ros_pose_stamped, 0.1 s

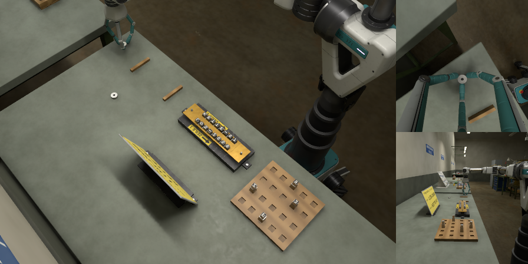R 527 -669 12, 0 0 -100, -57 82 0, 24, tips 0 -17 200, 16 10 199, -16 10 199. Base. Camera 878 383 1090, -29 -43 -85, -83 56 0
pose: {position: {x: 0.5268, y: -0.6692, z: 0.0124}, orientation: {x: -0.299, y: 0.954, z: 0.000, w: 0.000}}
gripper: {position: 0.0236}
thumb: {thumb_x: 0.0000, thumb_y: -0.0171, thumb_z: 0.1997}
index: {index_x: 0.0160, index_y: 0.0096, index_z: 0.1994}
middle: {middle_x: -0.0161, middle_y: 0.0096, middle_z: 0.1993}
base: {forward: 0.0000, left: 0.0000, turn_left: 0.000}

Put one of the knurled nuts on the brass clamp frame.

pose: {position: {x: 0.5268, y: -0.6691, z: 0.0124}, orientation: {x: -0.299, y: 0.954, z: 0.000, w: 0.000}}
gripper: {position: 0.0076}
thumb: {thumb_x: 0.0000, thumb_y: -0.0161, thumb_z: 0.1997}
index: {index_x: 0.0121, index_y: 0.0066, index_z: 0.1994}
middle: {middle_x: -0.0121, middle_y: 0.0076, middle_z: 0.1993}
base: {forward: 0.0000, left: 0.0001, turn_left: 0.000}
